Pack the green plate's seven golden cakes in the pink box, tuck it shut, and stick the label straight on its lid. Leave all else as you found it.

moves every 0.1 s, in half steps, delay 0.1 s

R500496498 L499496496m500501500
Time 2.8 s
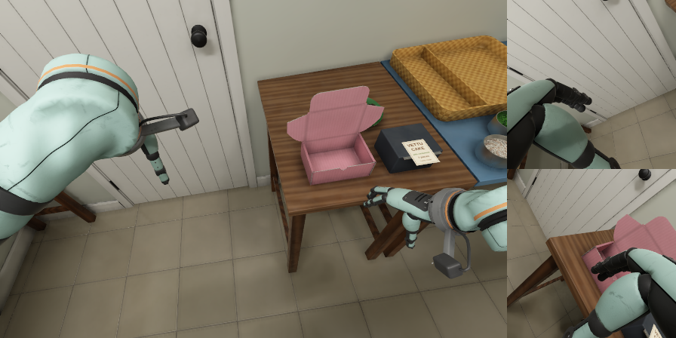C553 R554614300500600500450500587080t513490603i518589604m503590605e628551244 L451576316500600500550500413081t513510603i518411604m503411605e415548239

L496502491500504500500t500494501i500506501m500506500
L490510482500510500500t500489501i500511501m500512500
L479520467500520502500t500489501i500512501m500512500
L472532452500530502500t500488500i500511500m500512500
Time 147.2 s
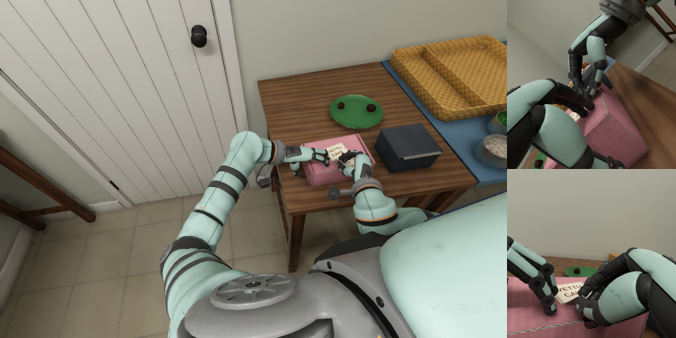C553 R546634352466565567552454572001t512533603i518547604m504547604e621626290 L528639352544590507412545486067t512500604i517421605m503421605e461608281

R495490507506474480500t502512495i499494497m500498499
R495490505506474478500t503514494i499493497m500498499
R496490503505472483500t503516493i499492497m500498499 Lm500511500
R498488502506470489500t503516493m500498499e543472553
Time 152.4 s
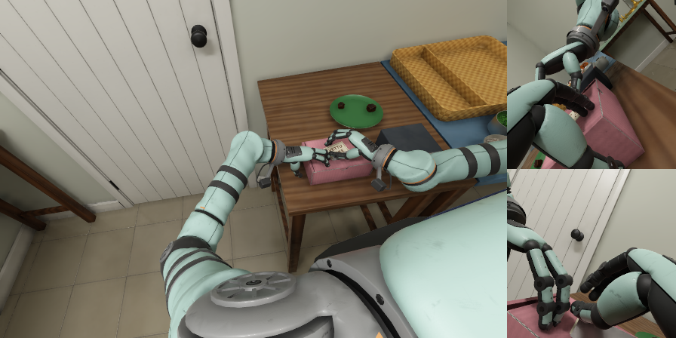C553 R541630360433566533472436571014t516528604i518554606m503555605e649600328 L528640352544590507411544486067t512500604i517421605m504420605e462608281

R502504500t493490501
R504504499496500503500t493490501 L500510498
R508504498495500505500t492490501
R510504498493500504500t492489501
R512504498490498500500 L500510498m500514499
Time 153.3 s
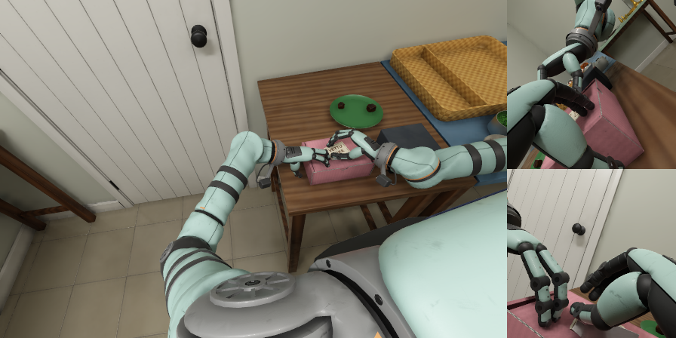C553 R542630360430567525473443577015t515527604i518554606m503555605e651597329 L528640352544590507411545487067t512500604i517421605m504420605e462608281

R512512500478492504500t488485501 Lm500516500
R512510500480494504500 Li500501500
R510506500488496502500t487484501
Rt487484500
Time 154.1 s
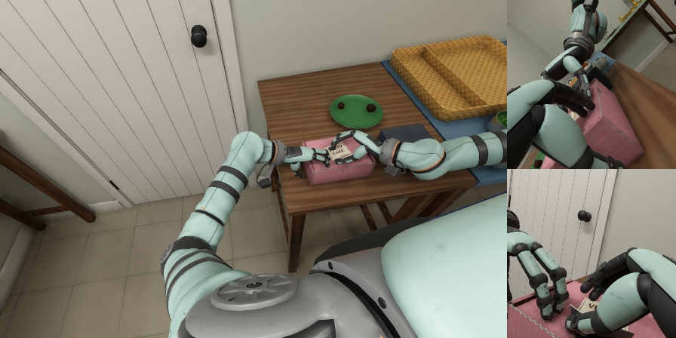C553 R544632359427567509470456585027t513515606i518554606m503555605e654593331 L528640352544590507411544486067t512500604i518421605m503420605e462608281

R505504503494496503500t489501498
R509506504487494505500t489503498 L498512498
R513506504487494507500t489504498
R515504505489494508500t490505498
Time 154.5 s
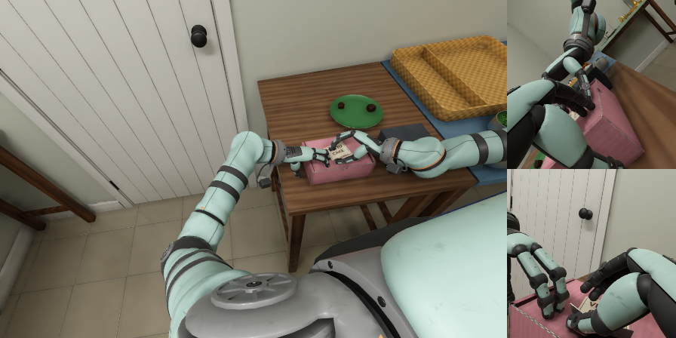C553 R544632359425566504469461587026t512516605i518554606m503555605e654592331 L528640352544589507412545486067t512500604i518422605m503420605e462608281

R518502507489494508500t490505498 Lm501519499
R517500505493496507500t492504499
R515498501497496507500t494503499 Lm501520499
R515498501501498504500t496502500
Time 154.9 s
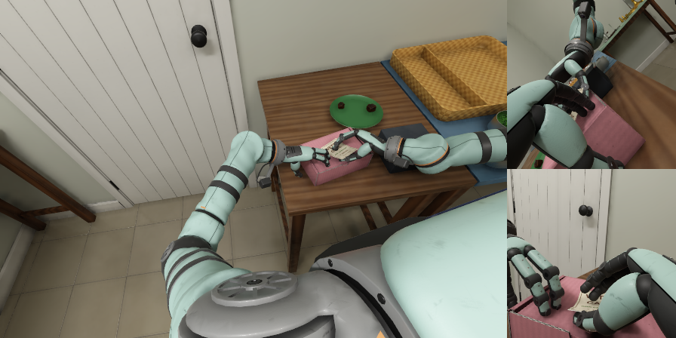C553 R546633359421561496469465588019t508523604i518554606m503555605e657592328 L528640352544589507412545486067t512500604i518421605m504420605e462608281

R517498503504500501500t497502499
R519496502506500499500t498501499e513504483
R516496501506500499500t499501499 Lm500522498
R510496500506502499500t502500500
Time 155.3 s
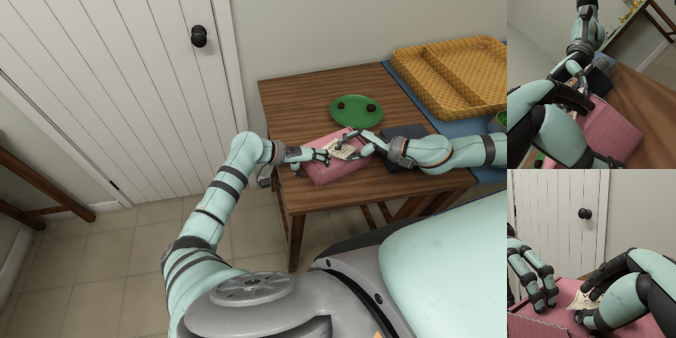C553 R549633360420560497469463587017t507525604i518554606m503555605e659594325 L528640352544589507412545486067t512500604i518421605m504419605e462608281

R502496502t505499501
R500498500t505499501 Lm500521498
Rt504499501
hold
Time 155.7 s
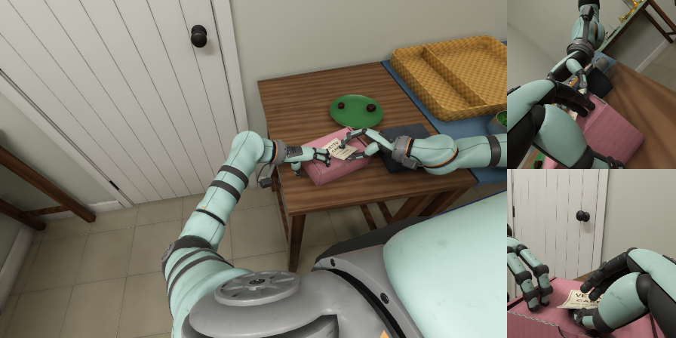C553 R551632360421561499469461587018t510524604i518554606m503555605e660594323 L528640352544589507412545487066t512500604i518422605m504421605e462608281

Rt501500500
hold
hold
hold
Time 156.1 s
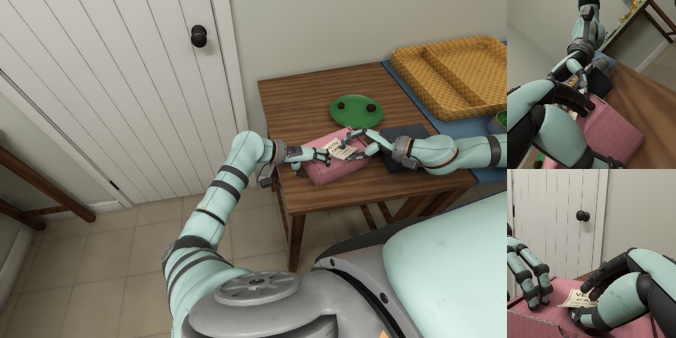C553 R551632360421561499469461587018t512524605i518554606m503555605e660594323 L528640352544589507412545487066t512500604i518422605m503421605e462608281

R496498499 Li500499500m500522498
R494498499
hold
hold
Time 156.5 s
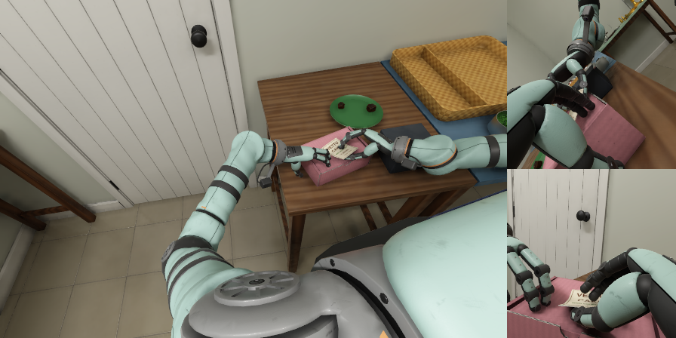C553 R550632360421561499469461587018t512524605i518554606m503555605e660594324 L528640352544589507412545487067t512500604i518421605m503421605e462608281

Lm501522498
hold
R498496498502498500500
R498494498504496499500
R498494498508496500500
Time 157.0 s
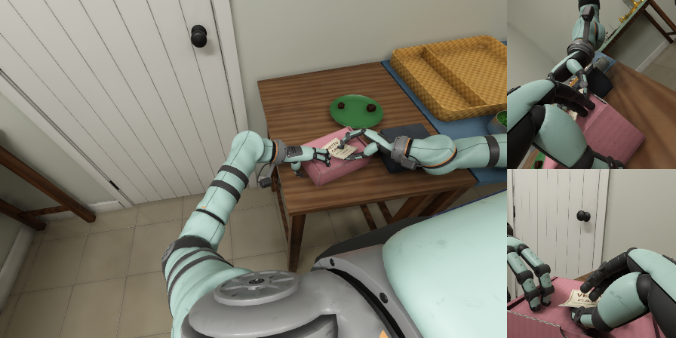C553 R550632360421561499469460586018t512524605i518554606m503555605e660594324 L528640352544589507412545487067t512500604i518421605m504421605e462608281

R496492499511494502500 Lm500523498
R496492499511494502500
R496492499511494502500
R496494499510492500500
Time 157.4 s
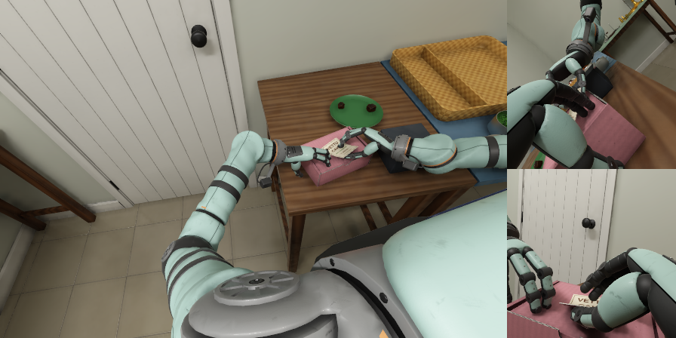C553 R550631360420560500466454582018t512524605i518554606m503555605e660596322 L528640352544589507412545487067t512500604i518421605m503421605e462608281

R496492501510492500500
R496492499509494502500
R496494499509496502500
R496496499506496501500
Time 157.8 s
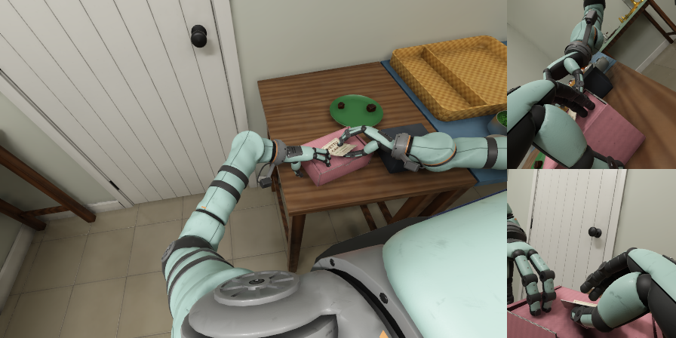C553 R549630360420559500462448576018t512524605i518554606m503555605e660599319 L528640352544589507412545487067t512500604i518421605m503421605e462608281

hold
R498496498
Lm501523498
Rt500505500i500494500m500495500
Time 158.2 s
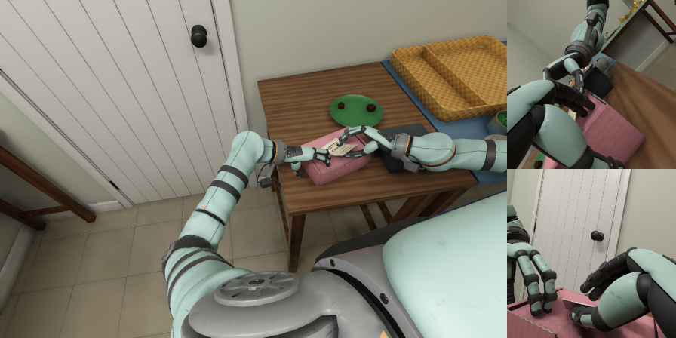C553 R549630360419559500461446574018t512524605i518554606m503555605e659600317 L528640352544589507412545487067t512500604i518421605m503421605e462608281

hold
Rt500505500i500494500 Lm500524498
Rt500505500i500494500m500495500
Rt500505500i500494500m500495500
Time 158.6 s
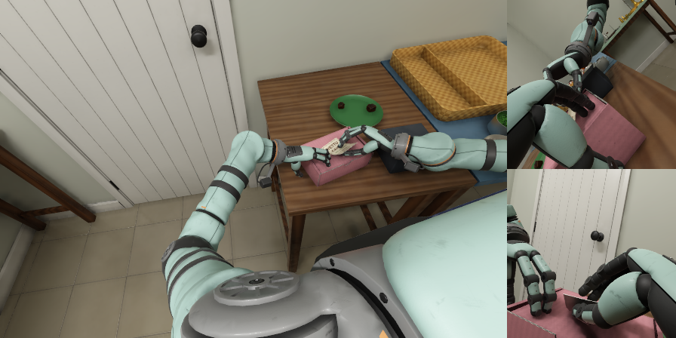C553 R549630360419559500461446574009t512528605i518549606m503550605e659600317 L528640352544589507412545487067t512500604i518421605m504421605e462608281

Rt500505500i500494499m500495500
Rt500505500m500495500
Rt500502500m500499500
Rt501506498i500495499m500499499
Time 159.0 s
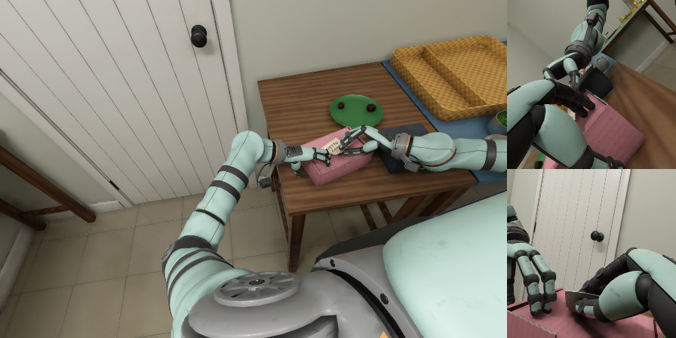C553 R549630360419559501461446574000t512533605i518543605m503545605e659600317 L528639352544589507412545487066t512500604i518421605m503421605e462608281

Rt501511495i499491497m501498498 Lm501523497
Rt502513494i499490496m501496498
hold
Rt502512496i499493497m500495498
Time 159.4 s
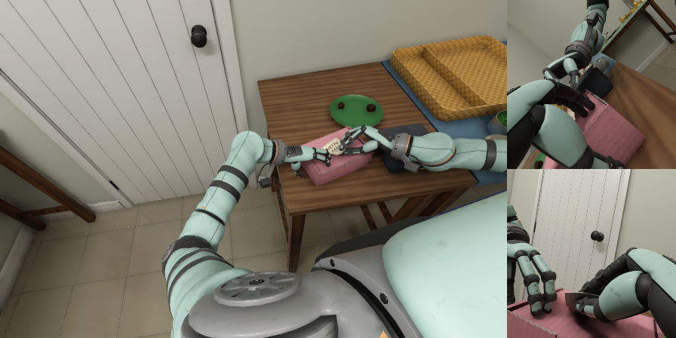C553 R549630360419559500461446574000t512534604i518541605m504545605e659600317 L528640352544589507412545487066t512500604i518421605m503421605e462608281

R498496500t501509497i499494498m500496498
R496494503
R496492503
R495492505t501510497
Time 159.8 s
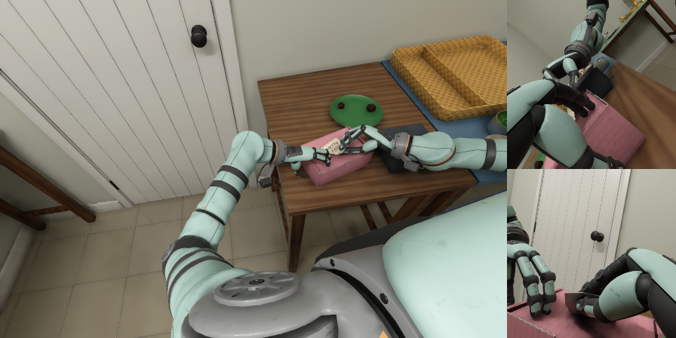C553 R549629360419559500461446574000t513534604i518541605m504545605e659600317 L528639352544589507412545487066t512500604i518421605m504421605e462608281

R495490505
R495490505t502511496 Lm500523496
R495490505t502512495i499493497
R496490503t502514495i499492497m500496498
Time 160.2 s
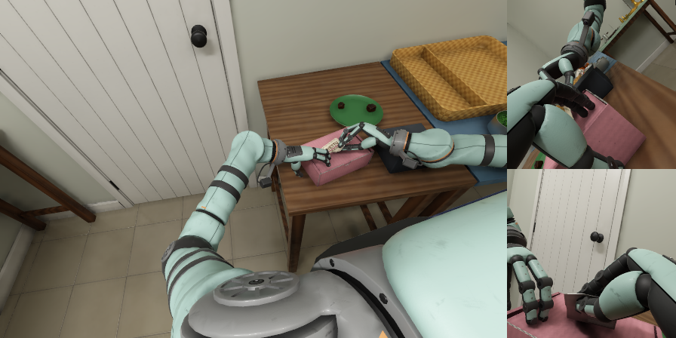C553 R548628362419559500461446574000t512534604i518541605m504545605e659598320 L528640352544589507412545487066t512500604i518421605m504421605e462608281

R496490501
R496492501t502511496i498491496m500496498
R496494501 Lm501523497
hold
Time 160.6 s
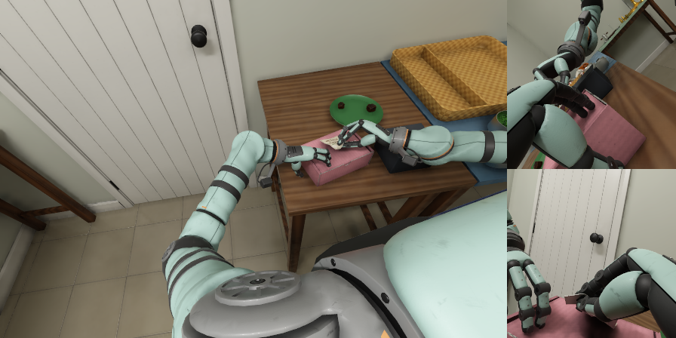C553 R548626363419559501461446574000t512535604i518541605m503544605e659597322 L529640352544589507412545487066t512500604i518421605m503422605e462608281

hold
R498496498
Rt504512495
R498496498502500498500
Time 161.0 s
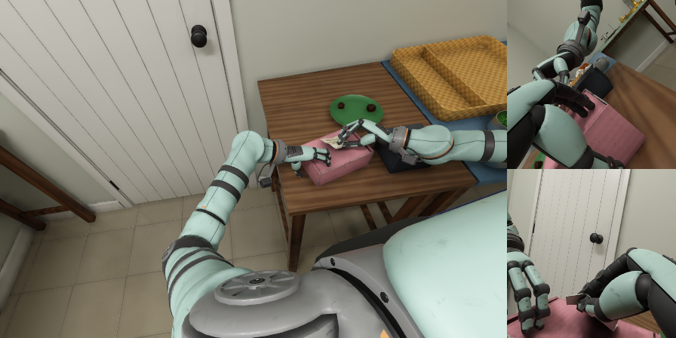C553 R547626363419559501461446574000t511535604i517541605m503544605e659597322 L529640352544589507412545487066t512500604i518421605m504422605e462608281

R496496499503498495500
R496494499506496491500 L493508495m500523498
R494492499510496488500 L493498495
R492492500511494486500 L496482499m500520498
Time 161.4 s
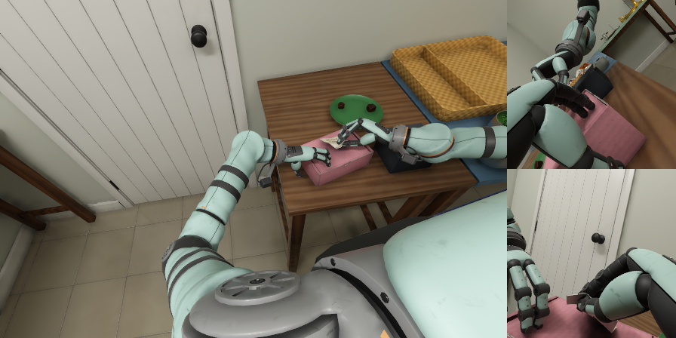C553 R547626363422562501458445572000t511536604i517542605m503544605e659593326 L528639352544589507412545487065t512500604i518421605m504424605e462608281

R494492499513494483500 L498462502496498503500
R494492501511494484500 L505450515496494501500t500492501i500506500m500504500
R494492499511494486500e485456540 L510454531492488500500t500487500i500511500
R496494499510494488500t505511496i500490496 L514462542489482498500t500487500i500512500m500497502
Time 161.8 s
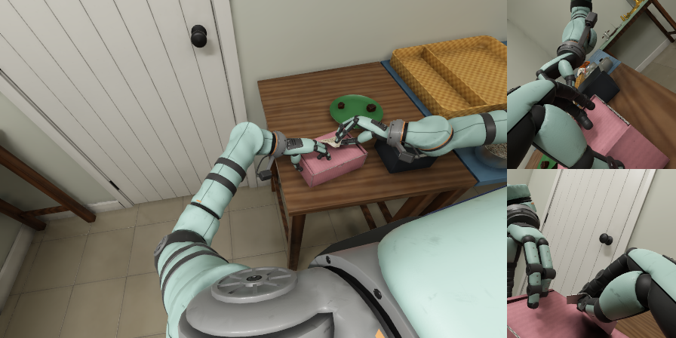C553 R546625363429571504448445565000t511536604i517542605m503544605e657584335 L528632354543590506411543484054t512499604i518422605m504442603e459605284

R496496499508496488500 L516468548489480496500t500489500i500512500
R498496498505498493500 L516470550491480496500t501498500i500502500m500500501
L514472548491480496500t501488498i500508499m500504499
L512476540491482496500t500497500i500504500m500499500
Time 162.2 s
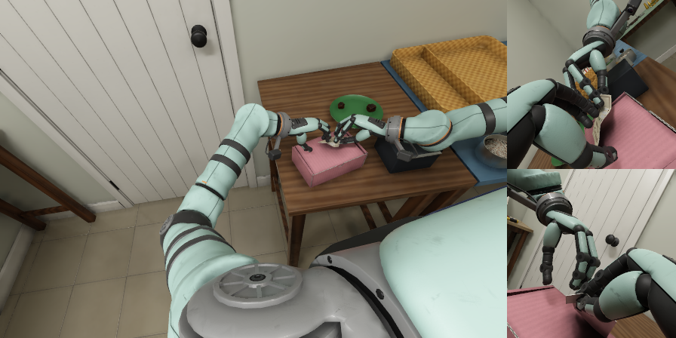C553 R545625364435576506442445560000t513535604i520541605m503544604e655578340 L532625364544590505416543468035t512486605i518436605m504440605e462601291

L510482529493488497500t500493499i500506499m500501499
L505488515498492498500t501485497i500511498m500504499
L501492504500496500500t500501500i500499500m500499500
L500496498i500497501
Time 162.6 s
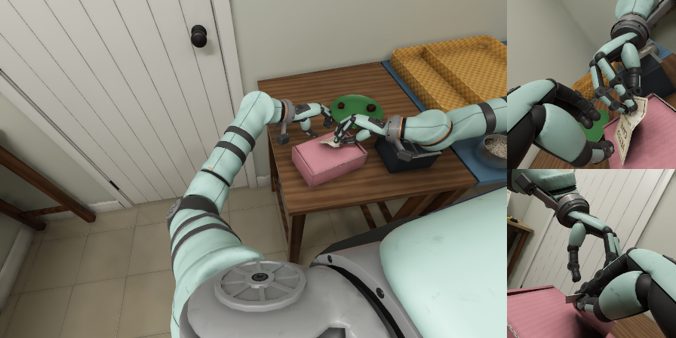C553 R545625364435576506442445560000t513535604i520541605m503544604e655578340 L534622372546589504420543457022t513477603i518442604m504442604e465598296

Lt499509502m500496501
hold
hold
hold
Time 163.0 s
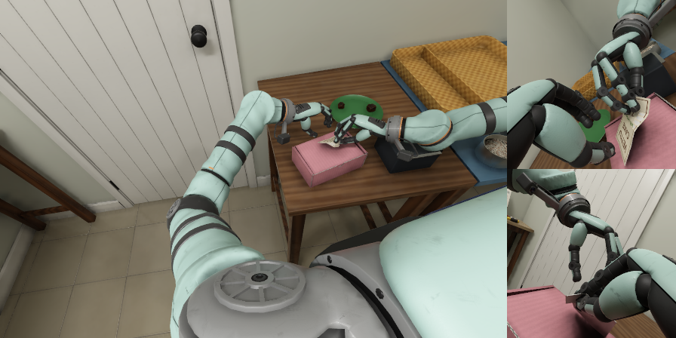C553 R545625364435576506442445560000t513535604i520541605m503544604e655578340 L534621372545589504420543457030t512482605i518440605m504440605e465598296

hold
R499496496
Ri497490495m500497499
hold
hold
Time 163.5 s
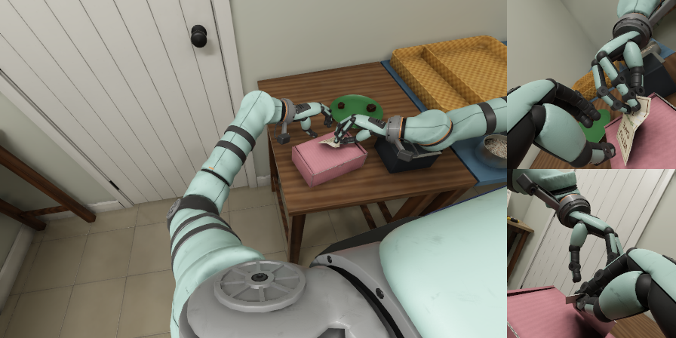C553 R545624363435576506442445560000t513535604i520540605m503544605e655578340 L534621372545589504420543457030t512482605i518440605m504439605e465598296

R498494500
R494490503
R490488502502500498500
R486488501505502495500
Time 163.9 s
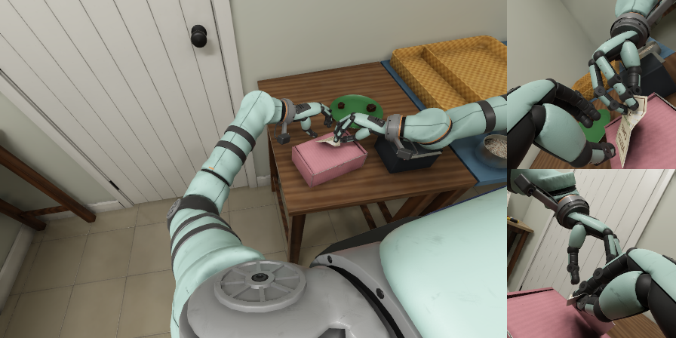C553 R545624364435576506442445560000t513536604i521539604m503544605e655577340 L534622372545589504420543457030t512482605i518440605m504439605e465598296

R483492497507504495500
R482496493509504492500
R486498492507504493500t505511496i495490496m501496498
R489498494505504495500
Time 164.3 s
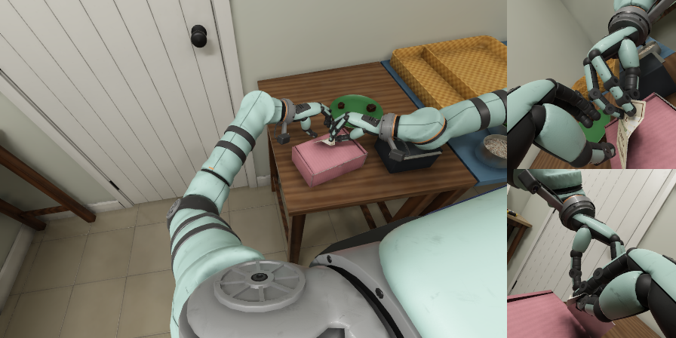C553 R541623364439579512441445559000t513536604i521539604m503544605e651575344 L534622372545589504420543457030t512482605i518440605m504439605e465598296

R495496495504502497500
hold
R500498498
hold
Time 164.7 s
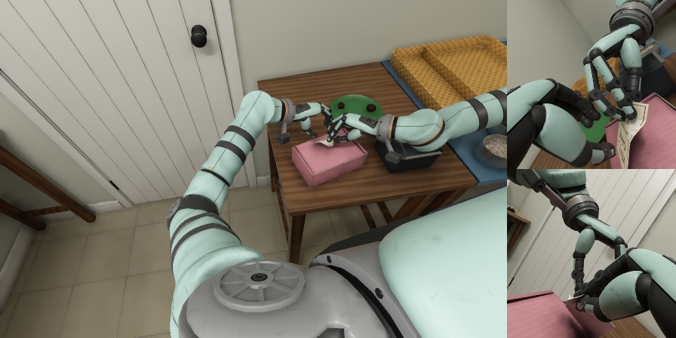C553 R540623364441579514441445559000t513535604i520539605m504544605e649575345 L534622372545589504420543457030t512482605i518440605m504439605e465598296

hold
R498496498503502495500
R497496496504506491500
R497498496506508487500
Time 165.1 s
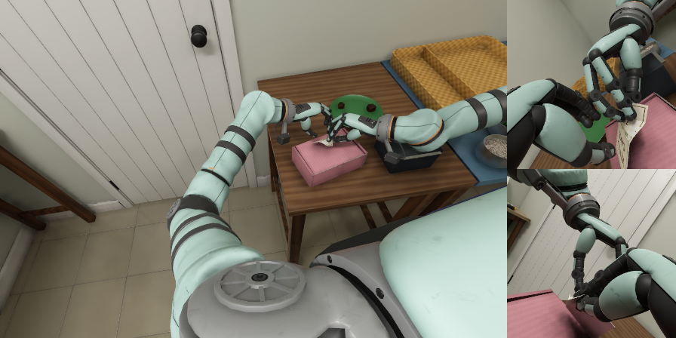C553 R540623364443580516440446559000t513535604i520539605m504544605e649575346 L534622372545589504420543457030t512482605i518440605m504439605e465598296

R497500496507508484500
R497502496506508487500
R499504494506508489500e482498510
R502508489505506493500
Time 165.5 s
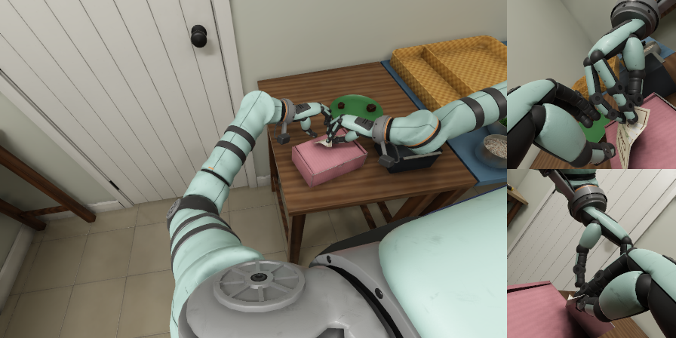C553 R540624364453585523438450561000t513535604i520539605m504544605e645573349 L534622372545589504420543457030t512482605i518440605m504439605e465598296

R504510487501502496500t506512495
R504512487
R504514489
R504514491500502500500
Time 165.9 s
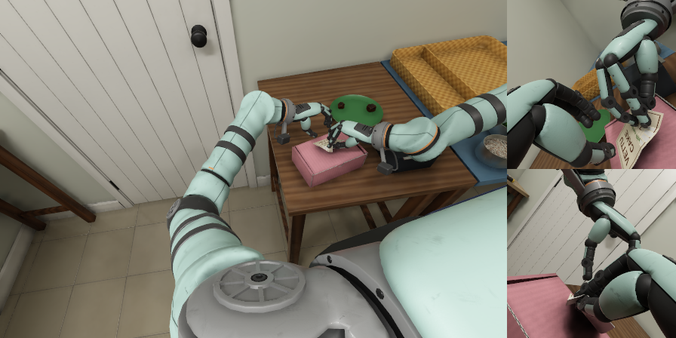C553 R541627362455586524438451561000t513535604i520539605m504544605e644575349 L534622372545589504420543457030t512482605i518440605m504439605e465598296

R502514491
R501510494
R501506494
hold
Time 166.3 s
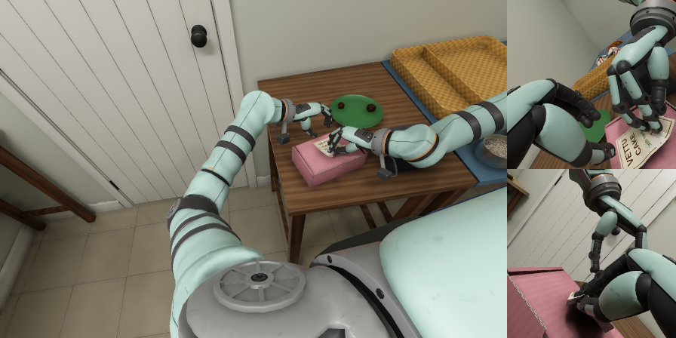C553 R541630360456586525438451561000t513535604i520539605m504544605e644578347 L534622372545589504420543457030t512482605i518440605m504439605e465598296

R500498498
hold
hold
R500498498502498500500 L502504498500500510500
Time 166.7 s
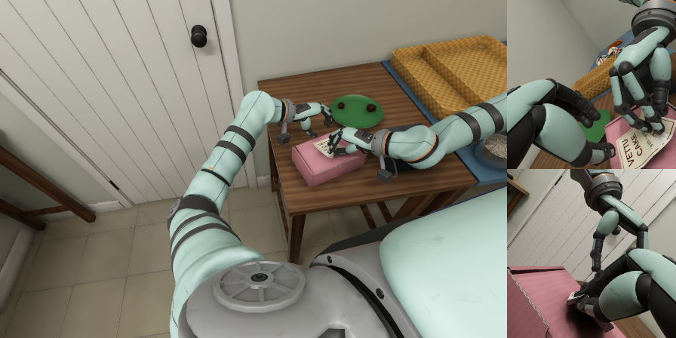C553 R541631360456586525438451562000t513535604i520539605m504544605e644579347 L534622372545589504420543457030t512482605i518440605m504439605e465598296

R502498500502496500500 L506510499498502521500
R504496499500496500500 L508512498498504529500e507480525
R504496499498496500500 L510516500496504533500
R502498498500496500500 L510514500498502529500
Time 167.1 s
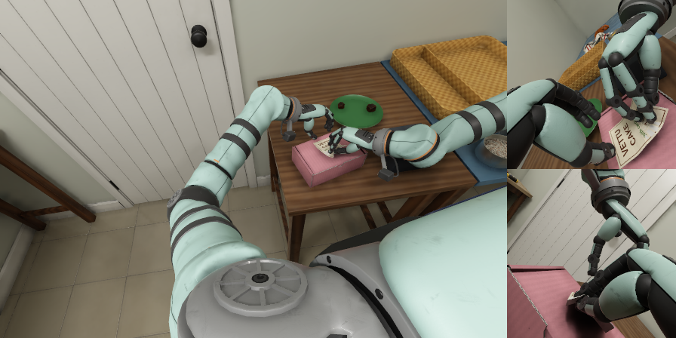C553 R542630360455586524437451560000t513535604i520539605m504544605e645578347 L535625372530595502414528458030t512482605i518440605m504439605e465595299

R500498498500496500500 L506510499498502523500
L502504498499502515500
R500496498
hold
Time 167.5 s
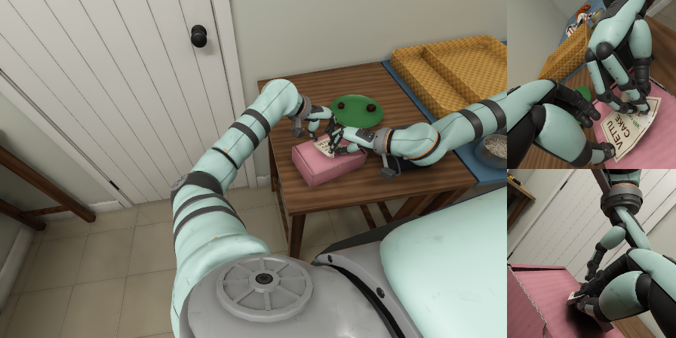C553 R542631360454586523436451559000t513535604i520539605m504544605e645577347 L536627372515599501410514459030t512482605i518440605m504439605e467591304

hold
L506504497501500506500
L512512498500502512500
L516518501501502516500
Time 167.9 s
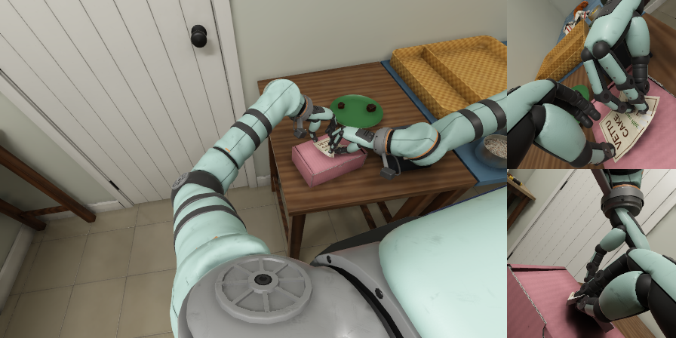C553 R542630360455586523436451559000t513535604i520539605m504544605e645577347 L537629372512599501409511459030t512482605i518440605m504439605e467591304

L516522501502502518500
R500498498 L512518498500502512500
L506512497501502504500
R498498498 L500510498
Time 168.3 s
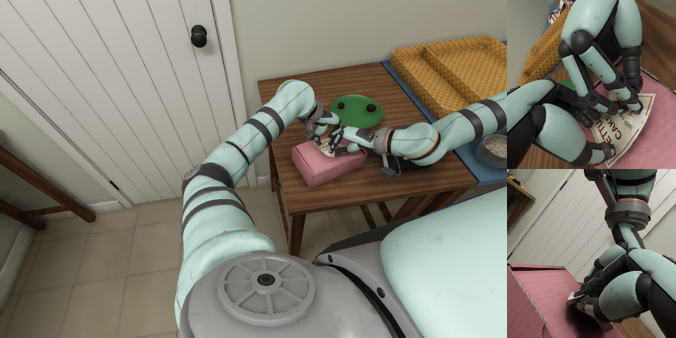C553 R542631361454586523436451559000t513535604i520539605m504544605e645577347 L539633372502600501408502461030t512482605i518440605m504439605e472590307

L498508498
hold
hold
R498496500t504506498i498495498m500498499e495492507 L500508498
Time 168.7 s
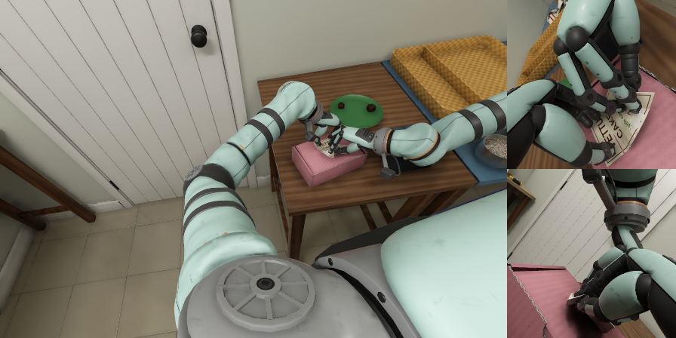C553 R542631360455586523436451559000t513535604i520539605m504544605e645577347 L539634372501600502408502461029t513482604i518440605m504439605e472590307

Rt500501500i501500500m500500501 L500510498
R496494503500502502500t500499500i500501500m500501500 L499512496
R496494503501504504500t500498500i500501501m500502500
R496496503500512512500t501498500i500502501m500503500 L498514498
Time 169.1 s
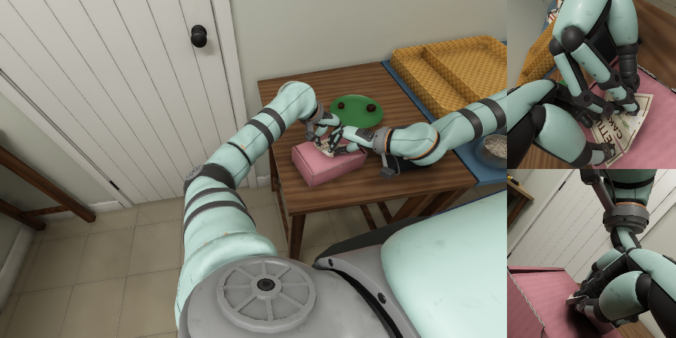C553 R542630361454586523437450559000t512533604i520540605m504544605e645576348 L539634372501600502408502461030t512482604i518440605m504439605e472590307

R496496503500522520500t501497500i500504501m500504500
R498496502499526525500t501490500i501513501m500509500
R501496504499526527500t501489500i500513501m500507500
R502498502499526527500t501489499i499510499
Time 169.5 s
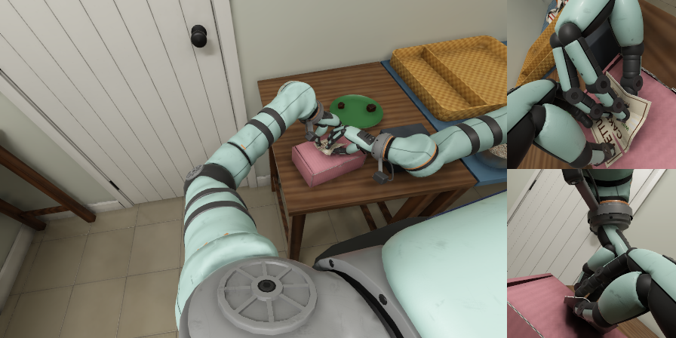C553 R541629362445578531455442568008t512528604i520547606m504551605e646585343 L539634372501600501408501461030t512482604i518440605m504440605e473590308

R504498497499524527500t501492499i498504499e499552462
R504498497501522526500t501495500 Lt500500501
R503498495501522524500i499500500
R503498495500516518500
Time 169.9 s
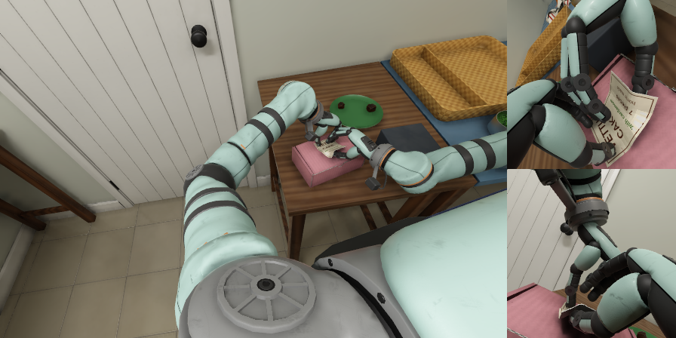C553 R542629362438566542481436574022t512519604i518554605m504554605e646597334 L539634372501600501408501461030t513482604i518440605m504440605e473590308

R501498496500510512500t502500501
Rt502501501
Rt502502501
Rt502503500
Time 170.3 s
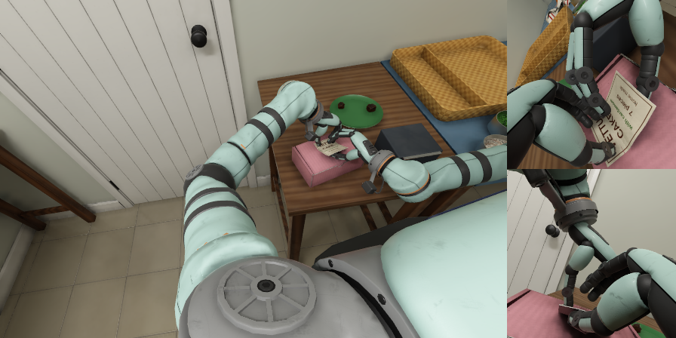C553 R542629362436561546491434575022t513519605i518554605m504554605e645602329 L539634372501600501408501461030t513482605i518440605m504439605e473590308

Rt501503500
hold
Rt501502500
R498498502 Lt499501500
